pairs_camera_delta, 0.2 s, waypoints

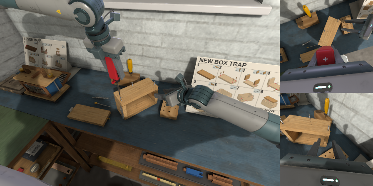R 111 2 726, -41 -5 91, 84 -40 35, 50. L -96 -78 572, 15 54 83, 89 29 -35, 42. Base. Camera 636, -4 -71 -70

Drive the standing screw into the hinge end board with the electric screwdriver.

R: position x=-4 y=+0 z=+11 rotation rx=+0.0 ry=+0.1 rz=+0.2 | L: position x=+0 y=+0 z=+0 grip=-10 | base forward=+0 left=+0 turn_left=+0.0
